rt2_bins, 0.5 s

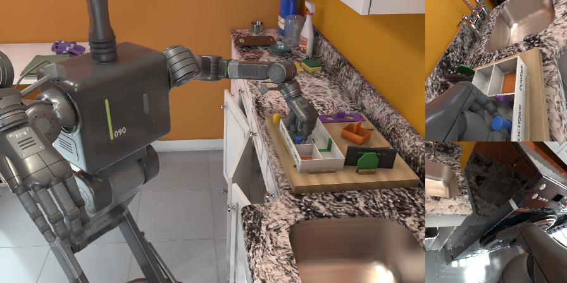R 349 -361 1264, 0 0 -100, 100 0 0, 96, tips 15 -12 123, 21 106 124, 4 106 125, -13 107 122, -28 104 102. L 294 484 983, 4 0 -100, -97 22 -4, 7, tips 16 -31 124, 16 -59 125, 6 -45 63, -10 -43 57, -22 -41 52. Base. Camera 819 -566 1663, -55 65 -52, 76 65 0

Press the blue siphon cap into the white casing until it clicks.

0 127 127 128 128 128 128 0 128 128 128 128 128 128 128 128 128 128 128 128 128 128 128 128 127 116 128 128 128 255 127 127 128 128 129 128 128 128 127 128 128 127 128 128 128 128 128 128
